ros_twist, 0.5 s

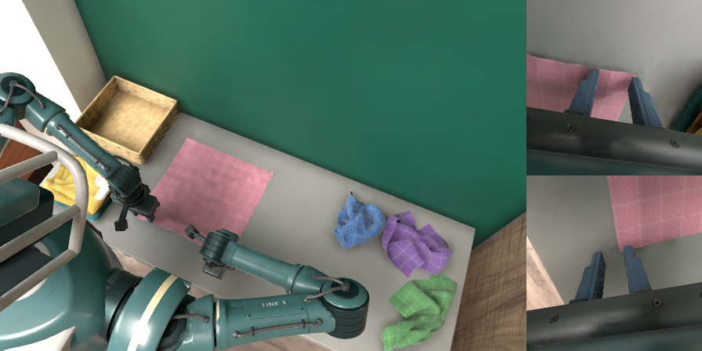R 291 -211 814, 20 5 -98, 98 1 20, 24. L 317 46 803, 2 0 -100, 1 100 0, 37. Base. Camera -14 -397 1911, 46 15 -88, 39 -92 5

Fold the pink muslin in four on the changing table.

right_twist: {linear: {x: 0.016, y: -0.004, z: 0.086}, angular: {x: -0.05, y: 0.28, z: 0.00}}
right_gripper: {position: 0.033}
left_twist: {linear: {x: 0.016, y: 0.004, z: 0.093}, angular: {x: 0.02, y: 0.01, z: -0.28}}
left_gripper: {position: 0.037}
cmd_vel: {linear: {x: 0.000, y: 0.000}, angular: {z: 0.000}}
